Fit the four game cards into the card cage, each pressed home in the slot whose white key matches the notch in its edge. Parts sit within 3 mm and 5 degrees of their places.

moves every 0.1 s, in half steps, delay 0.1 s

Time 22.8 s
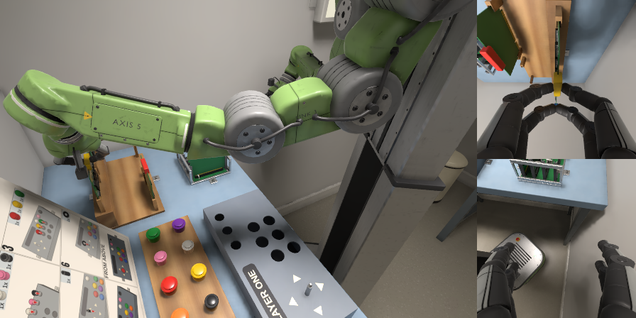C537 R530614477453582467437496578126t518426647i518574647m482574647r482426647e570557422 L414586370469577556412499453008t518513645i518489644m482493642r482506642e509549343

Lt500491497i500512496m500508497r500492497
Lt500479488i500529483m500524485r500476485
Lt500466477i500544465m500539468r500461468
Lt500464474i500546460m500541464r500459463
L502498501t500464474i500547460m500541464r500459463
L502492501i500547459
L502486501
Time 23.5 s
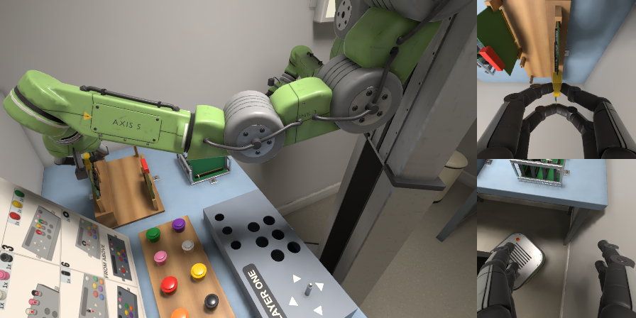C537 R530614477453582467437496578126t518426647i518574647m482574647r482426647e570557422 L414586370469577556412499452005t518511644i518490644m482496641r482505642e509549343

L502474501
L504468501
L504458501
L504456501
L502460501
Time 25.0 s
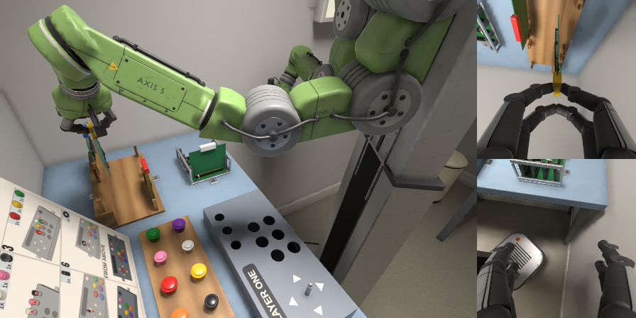C537 R530614477454582467437496578126t518426647i518574647m482574647r482426647e570557422 L421566376458577548424498435004t518511644i518490644m482496641r482505642e517547347

L572480561501446498500
L572486561501446498500e578524531
L571492559503446499500e569518526
L572496557503444499500e561512520
L572502557500444500500e547504517
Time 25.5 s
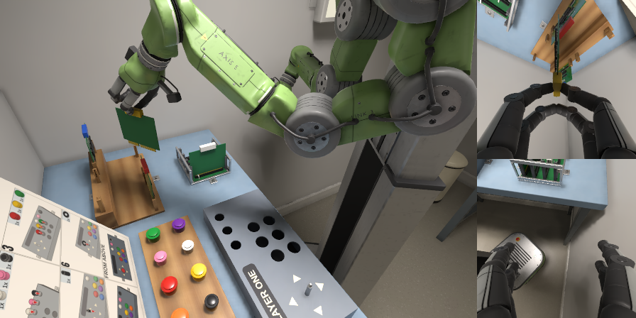C537 R530614477454582467437496578126t518426647i518574647m482574647r482426647e571557422 L439562390440577524462500407004t518511644i518490644m482496641r482505642e538553355

L574508558500446500500e534502518
L574512558500446500500
L574520558503444499500
L574530558503444499500
L572542557503444499500
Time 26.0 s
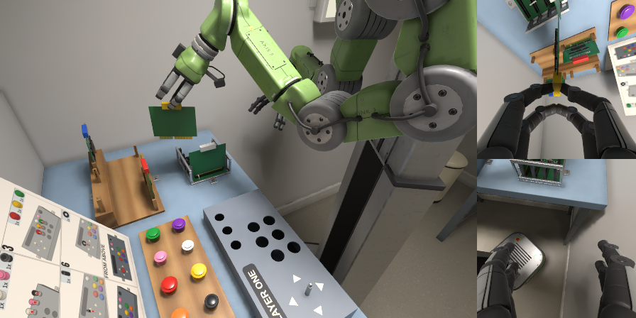C537 R530614477453582467437496578126t518426647i518574647m482574647r482426647e570557422 L458565404436577493510500401004t518511644i518490644m482496641r482505642e547553360

L567560555501448498500
L561574548501456498500
L543578532500468500500
L526570517502482501500
L513554505503492499500
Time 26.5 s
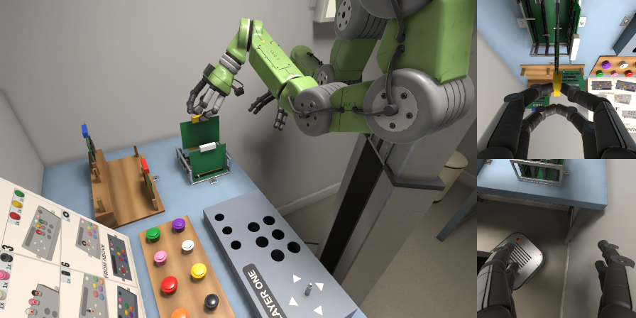C537 R530614477453582467437496578126t518426647i518574647m482574647r482426647e570557422 L473582415443576470546499411004t518511644i518490644m482496641r482505642e547552368

L506534500
L503514499
L501504498
hold
hold
L501502498
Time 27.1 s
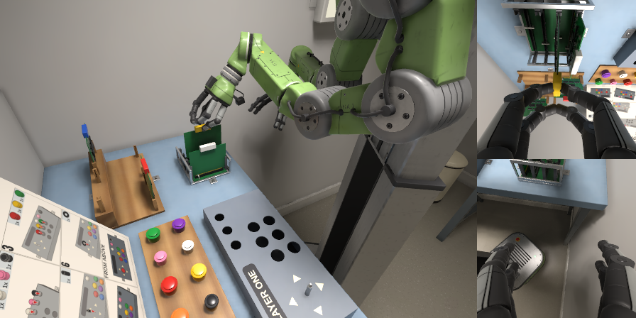C537 R530614477453582467437496578126t518426647i518574647m482574647r482426647e570557422 L474588415444577469548500412004t518511644i518490644m482496641r482505642e547554369

L501506498
L501510496
L501512498
L501514498
L503514499
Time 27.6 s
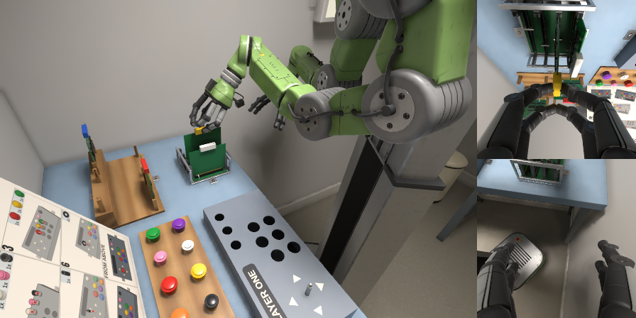C537 R530614477453582467437496578126t518426647i518574647m482574647r482426647e570557422 L474591415444577469548500412004t518511644i518490644m482496641r482505642e547554368

L503508499
hold
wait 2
L501510498
L501520498
L501528498
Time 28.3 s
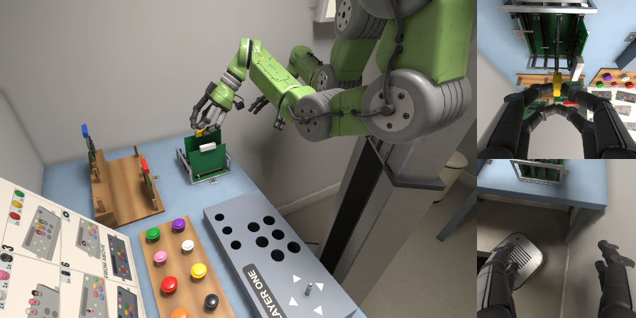C537 R530614477453582467437496578126t518426647i518574647m482574647r482426647e570557422 L474593415444577470548500412004t518511644i518490644m482496641r482505642e547555368

L503528499
L503528499
L503524499
L501522498
L501520498
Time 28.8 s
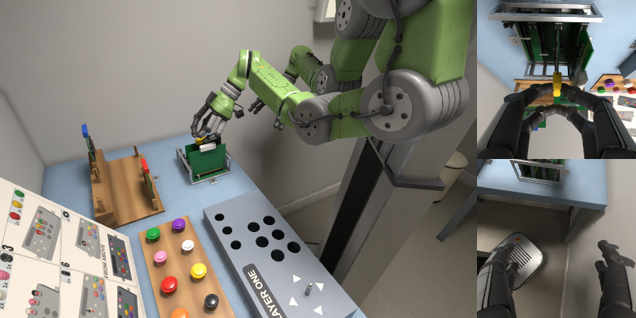C537 R530614477453582467437496578126t518426647i518574647m482574647r482426647e570557422 L474600415444577469548500412004t518511644i518490644m482496641r482505642e548557368

L503526499
L501532498t501465476
L501538498t501465474i500547460
L501542498
hold
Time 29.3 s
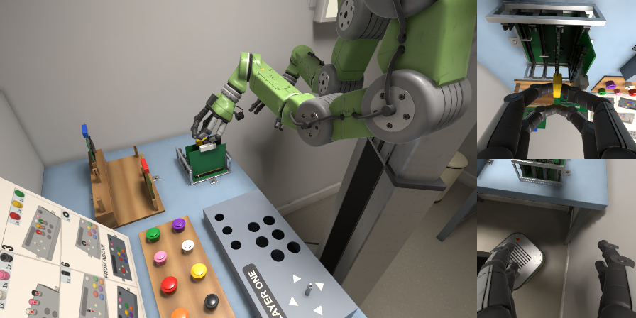C537 R531614476453582467437496578126t518426647i518574647m482574647r482426647e570557422 L474601415443577470548501412004t518511644i518490643m482496641r482505642e547557368

L501538498
L501528498
L501516498
L501506498
L501498498
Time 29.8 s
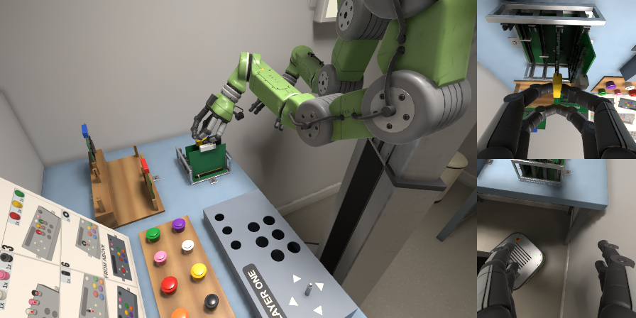C537 R530614477453582467437496578126t518426647i518574647m482574647r482426647e570557422 L474601415444577470548501412004t518511643i518490643m482496641r482505642e547557368

L503494499
L502494501
hold
hold
hold
